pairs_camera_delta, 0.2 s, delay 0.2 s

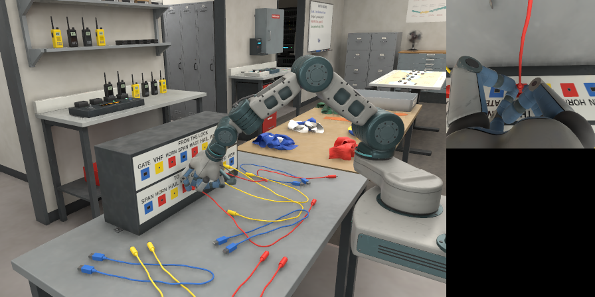R -96 135 1171, -42 71 56, -90 -27 -33, 23, tips 0 -25 127, -23 0 99, 0 17 155, -18 0 156. Base. Camera 571, -2 -95 -31

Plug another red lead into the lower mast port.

position x=-6 y=-2 z=+6 rotation rx=+0.1 ry=+0.0 rz=+0.3 grip=-15 index index_x=+0 index_y=+0 index_z=+0 middle middle_x=+0 middle_y=-19 middle_z=-11 ring ring_x=+19 ring_y=+0 ring_z=-11 | base forward=+0 left=+0 turn_left=+0.0
